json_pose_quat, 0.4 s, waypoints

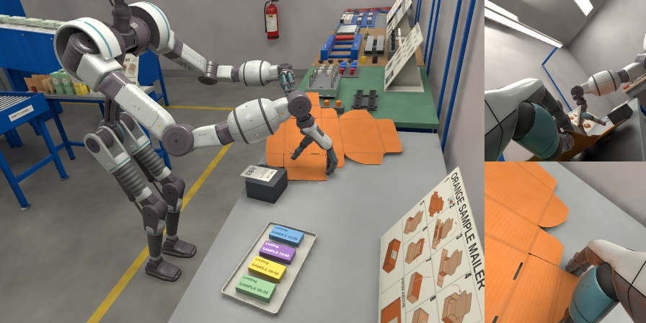R 871 -87 842, -31 0 -95, 95 1 -31, 118, tips 21 -11 153, 30 127 154, 6 128 155. L 683 350 946, 35 -75 -56, -18 53 -83, 0, tips 22 -47 152, 31 -65 154, 6 -65 155. Base. Camera 1089 -1250 1565, -34 79 -51, 93 34 -10
{"right": {"position": [0.871, -0.087, 0.842], "rotation": [0.112, -0.694, -0.702, 0.113], "gripper": 0.118, "thumb": [0.021, -0.011, 0.153], "index": [0.030, 0.127, 0.154], "middle": [0.006, 0.128, 0.155]}, "left": {"position": [0.683, 0.350, 0.946], "rotation": [0.112, -0.165, 0.868, -0.454], "gripper": 0.000, "thumb": [0.022, -0.047, 0.152], "index": [0.031, -0.065, 0.154], "middle": [0.006, -0.065, 0.155]}, "base": [0.000, 0.000, 0.000]}

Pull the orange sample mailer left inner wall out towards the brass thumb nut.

{"right": {"position": [0.784, -0.096, 0.841], "rotation": [0.111, -0.694, -0.702, 0.113], "middle": [0.005, 0.127, 0.154]}, "left": {"position": [0.648, 0.369, 0.937], "rotation": [0.087, -0.121, 0.874, -0.463], "thumb": [0.024, -0.069, 0.144], "index": [0.029, -0.052, 0.148], "middle": [0.007, -0.055, 0.149]}}
